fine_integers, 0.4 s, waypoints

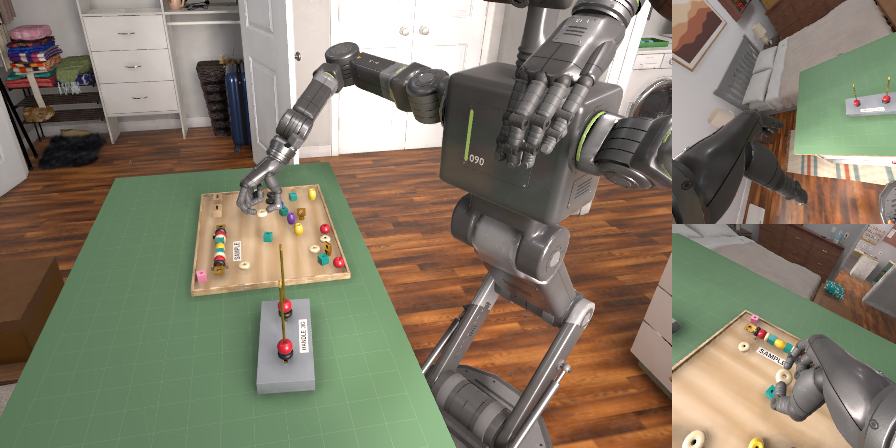R 383 -400 79, 12 29 -95, 91 -40 0, 11, tips 18 28 107, 18 64 108, 6 44 65, -10 40 58, -21 40 53. L 361 217 439, 0 0 -100, -100 0 0, 96, tips 15 12 123, 21 -106 124, 4 -106 125, -13 -107 122, -28 -104 102. Base. Camera 887 484 643, -55 -66 -51, -77 64 0
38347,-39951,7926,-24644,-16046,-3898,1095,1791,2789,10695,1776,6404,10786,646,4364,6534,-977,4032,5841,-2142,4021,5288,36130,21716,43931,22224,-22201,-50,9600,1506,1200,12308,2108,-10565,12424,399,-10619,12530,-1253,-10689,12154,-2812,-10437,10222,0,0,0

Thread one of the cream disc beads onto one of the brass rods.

44005,-31894,12834,-25083,-15543,-4007,0,1690,3089,10495,1862,5923,10584,648,4464,6392,-978,4251,5719,-2145,4127,5166,36137,21713,43928,22220,-22200,-46,9600,1506,1200,12308,2108,-10565,12424,399,-10619,12530,-1253,-10689,12154,-2812,-10437,10222,0,0,3
